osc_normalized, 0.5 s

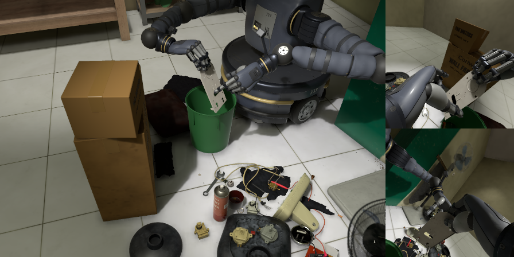R 527 155 461, -35 61 -71, -36 61 70, 0, tips 16 40 124, 20 54 125, 2 51 126, -12 52 121, -28 49 109. L 498 222 414, 41 -70 -58, -86 -50 -1, 65, tips 15 8 124, 15 -101 125, 6 -44 74, -10 -40 66, -21 -39 59. Camera 1091 969 1064, -39 -63 -67, -84 54 -2

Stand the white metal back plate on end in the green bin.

[-0.048, -0.053, 0.005, -0.187, -0.026, -0.147, 0.99, 0.000, 0.000, 0.000, 0.000, 0.000, 0.000, 0.000, 0.000, 0.000, 0.000, 0.000, 0.000, 0.000, 0.000, 0.000, -0.233, 0.400, 0.246, 0.000, 0.000, 0.000, -0.35, 0.000, 0.000, 0.000, 0.000, 0.000, 0.000, 0.000, 0.000, 0.000, 0.000, 0.000, 0.000, 0.000, 0.000, 0.000]
